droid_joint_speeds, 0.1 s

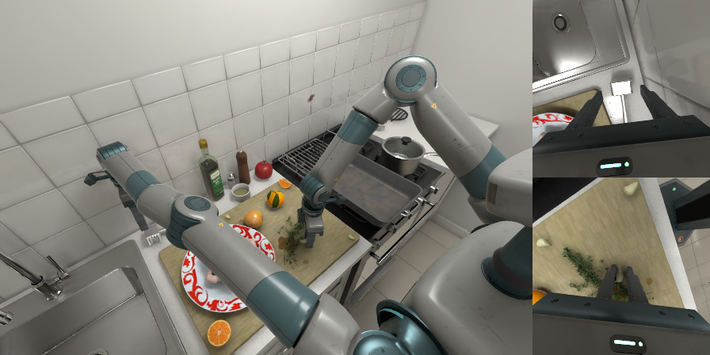R joints 129 -6 -133 115 -59 37 27, 452 54 34, 0 0 -100, -88 47 0, 24. L joints 99 24 -122 9 -65 92 -107, 791 529 125, 0 8 -100, 100 -2 0, 88. Torso joints 697. Base. Camera 79 406 788, 66 -35 -67, -50 -86 -4

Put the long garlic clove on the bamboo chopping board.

[-0.01, 0.00, 0.00, -0.01, 0.01, 0.02, -0.01, 0.85, 0.00, 0.00, 0.00, 0.00, 0.00, 0.00, 0.00, 0.31, 0.000, 0.000, 0.000, 0.00]
